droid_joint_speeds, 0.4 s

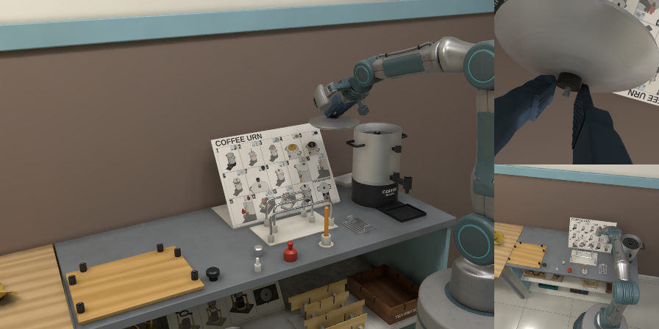R joints -9 -1 105 -9 25 12, 627 78 1163, 78 6 -63, -7 100 1, 27. Torso joints 43. Base. Camera -736 950 1550, 87 -37 -33, -40 -92 -4

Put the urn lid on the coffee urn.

[0.44, -0.05, 0.07, 0.24, -0.03, -0.31, 1.00, 0.000, 0.000, 0.000, 0.000]
